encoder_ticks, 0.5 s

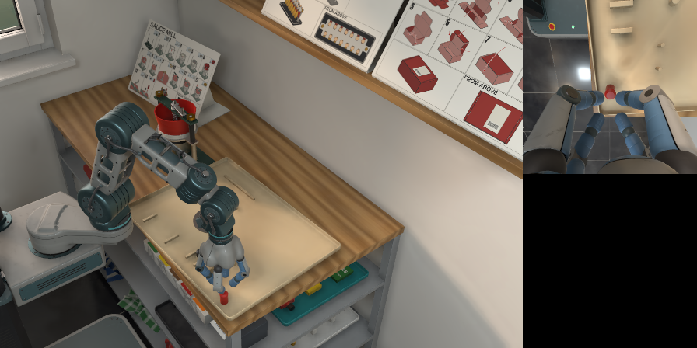R joints 38 26 14 112 0 55 -18, 345 -416 93, 0 1 -100, 71 -71 -1, 31, tips 0 -25 158, 25 0 157, 0 25 157, -25 0 157. Torso joints 594. Base. Camera -183 -1283 1263, 47 62 -63, 80 -60 1
2483,2340,2203,3319,2043,2675,1838,31,0,-25,158,25,0,157,0,25,157,-25,0,157,594,0,0,2048

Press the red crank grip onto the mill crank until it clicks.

2477,2339,2225,3336,2050,2633,1839,31,0,-26,158,25,0,157,0,25,157,-25,0,157,593,0,0,2048
